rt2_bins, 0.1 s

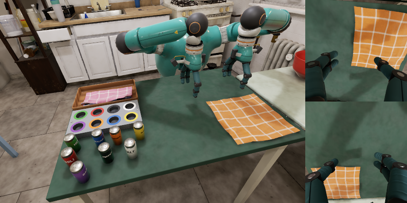R 549 -185 120, -1 0 -100, -100 0 1, 87, tips 0 -53 146, 12 51 147, -12 51 147. L 552 14 121, 0 0 -100, 100 0 0, 87, tips 0 53 146, 12 -52 147, -12 -52 147. Base. Camera 1061 -429 480, -78 13 -61, 21 98 -6

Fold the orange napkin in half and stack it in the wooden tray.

0 134 135 126 128 128 128 78 128 128 128 128 128 128 128 128 128 134 135 126 128 128 128 77 128 128 128 128 128 128 128 128 128 128 128 128
